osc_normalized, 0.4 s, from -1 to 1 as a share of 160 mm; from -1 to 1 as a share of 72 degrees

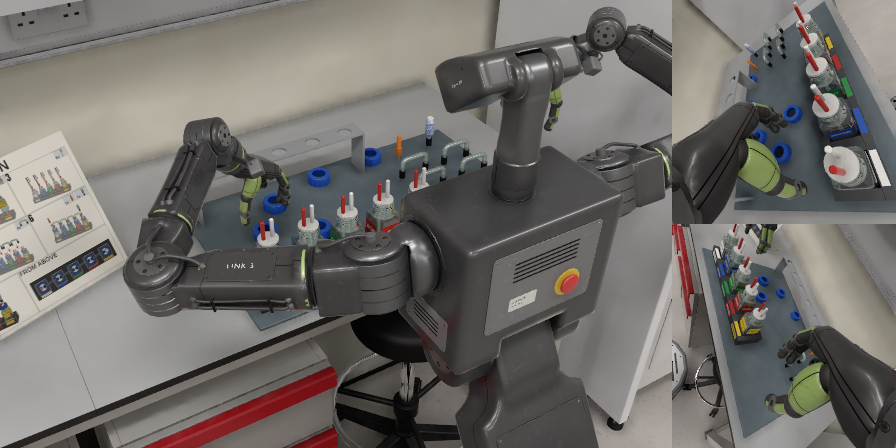R 310 -299 284, 1 0 -100, 69 72 0, 52, tips 15 13 125, 24 80 125, 6 80 126, -10 40 65, -21 39 59. L 464 208 164, 0 2 -100, -31 95 2, 80, tips 15 1 125, 23 -94 125, 7 -94 125, -9 -40 66, -22 -39 59. Base. Camera -669 663 1038, 70 -38 -60, -49 -87 -2

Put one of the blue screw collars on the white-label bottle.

[0.000, 0.000, 0.000, 0.000, 0.000, 0.000, -0.09, 0.000, 0.000, 0.000, 0.000, 0.000, 0.000, 0.000, 0.000, 0.000, 0.000, 0.000, 0.000, 0.000, 0.000, 0.000, 0.464, -0.177, -0.461, -0.004, 0.002, 0.256, -0.66, 0.000, 0.000, 0.000, 0.000, 0.000, 0.000, 0.000, 0.000, 0.000, 0.000, 0.000, 0.000, 0.000, 0.000, 0.000, 0.000, 0.000, 0.000]
